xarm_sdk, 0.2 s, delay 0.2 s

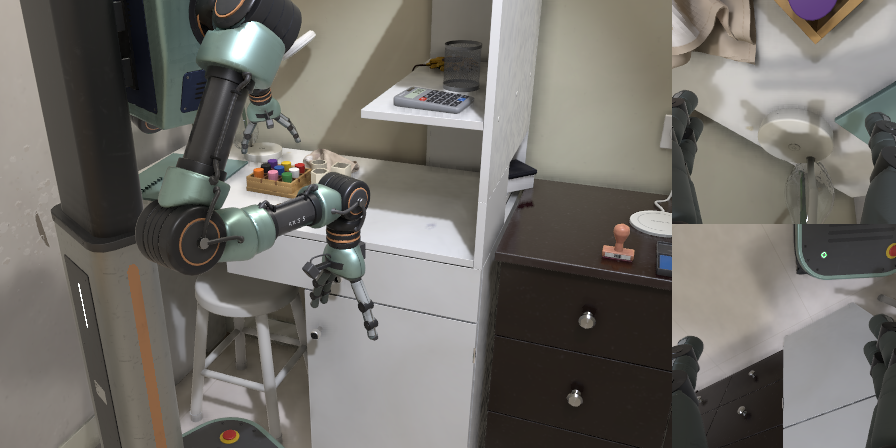R 204 -260 762, 0 0 -100, 0 100 0, 126, tips 0 -75 146, 12 74 147, -12 74 147. L 551 458 831, 29 22 -93, -88 45 -16, 126, tips 0 75 146, 12 -74 146, -12 -74 147. Base. Camera -498 -1093 1462, 57 70 -43, 77 -64 -2
right.set_servo_cartesian([204.0, -259.9, 762.3, -180.0, -0.1, 180.0])
right.set_gripper_position(850)
right.move_thumb(0.0, -74.9, 145.6)
right.move_index(11.5, 73.6, 146.7)
right.move_middle(-11.5, 73.6, 146.7)
left.set_servo_cartesian([551.0, 458.3, 831.0, -170.0, 19.1, -114.1])
left.set_gripper_position(850)
left.move_thumb(0.0, 75.0, 145.5)
left.move_index(11.5, -74.3, 146.3)
left.move_middle(-11.5, -74.4, 146.6)
base.move(0.0, 0.0, 0.0)

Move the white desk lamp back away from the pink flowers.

right.set_servo_cartesian([203.8, -259.9, 762.4, -180.0, -0.1, 180.0])
left.set_servo_cartesian([562.9, 512.0, 815.3, -174.2, 29.4, -131.0])
left.move_thumb(0.0, 75.5, 145.5)
left.move_index(11.5, -74.2, 146.3)
left.move_middle(-11.5, -74.3, 146.6)
base.move(0.0, -0.1, 0.0)
